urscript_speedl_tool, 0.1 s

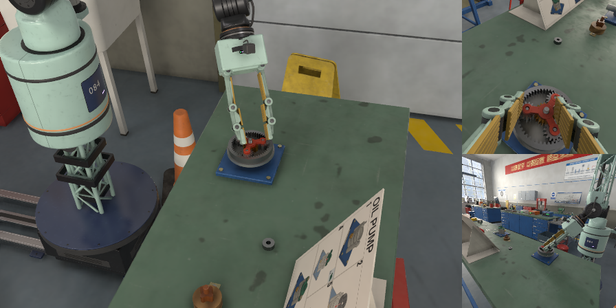R 17 860 1055, 14 74 -65, -98 0 -22, 55. Camera 952, -3 66 75, 100 5 0

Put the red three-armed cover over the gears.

speedl(in_tool([0.000, 0.000, 0.000, 0.00, 0.00, 0.00]), a=5)
rq_move(155)
